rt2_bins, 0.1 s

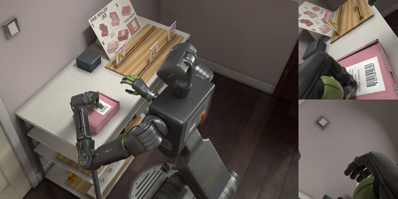R 408 -96 939, 91 4 -42, 42 6 91, 45, tips 15 17 124, 21 76 125, 4 77 125, -13 77 122, -28 79 109. L 499 52 847, 6 -14 -99, -32 94 -15, 0, tips 13 -44 122, 23 -51 126, 4 -51 125, -13 -51 122, -27 -53 109. Base. Camera -375 861 2221, 36 -56 -75, -82 -58 4

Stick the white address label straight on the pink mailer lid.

0 128 128 128 128 128 128 136 128 128 128 128 128 128 128 128 128 128 128 128 128 128 128 127 129 124 128 128 128 255 128 128 128 128 128 128 128 128 128 128 128 128 128 128 128 128 128 128
